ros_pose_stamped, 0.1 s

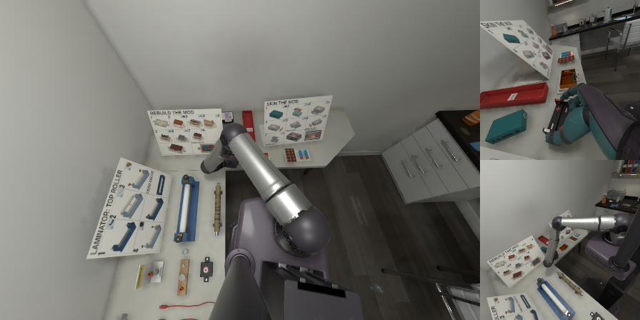R 491 272 869, 76 -2 -64, -3 -100 0, 51, tips 15 2 125, 16 93 126, 6 45 63, -10 41 57, -22 41 51. Base. Camera 5 166 1771, 45 7 -89, 16 -99 0
pose: {position: {x: 0.4915, y: 0.2717, z: 0.8685}, orientation: {x: 0.906, y: -0.014, z: 0.422, w: 0.007}}
gripper: {position: 0.0512}
thumb: {thumb_x: 0.0149, thumb_y: 0.0024, thumb_z: 0.1249}
index: {index_x: 0.0155, index_y: 0.0926, index_z: 0.1259}
middle: {middle_x: 0.0061, middle_y: 0.0447, middle_z: 0.0629}
ring: {ring_x: -0.0103, ring_y: 0.0412, ring_z: 0.0569}
little: {little_x: -0.0217, little_y: 0.0411, little_z: 0.0512}
base: {forward: 0.0000, left: 0.0000, turn_left: 0.000}

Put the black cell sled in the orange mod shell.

pose: {position: {x: 0.4913, y: 0.2724, z: 0.8697}, orientation: {x: 0.906, y: -0.014, z: 0.422, w: 0.007}}
gripper: {position: 0.0362}
thumb: {thumb_x: 0.0150, thumb_y: 0.0130, thumb_z: 0.1249}
index: {index_x: 0.0159, index_y: 0.0821, index_z: 0.1267}
middle: {middle_x: 0.0061, middle_y: 0.0448, middle_z: 0.0627}
ring: {ring_x: -0.0105, ring_y: 0.0414, ring_z: 0.0567}
little: {little_x: -0.0216, little_y: 0.0421, little_z: 0.0513}
base: {forward: 0.0002, left: 0.0000, turn_left: 0.000}
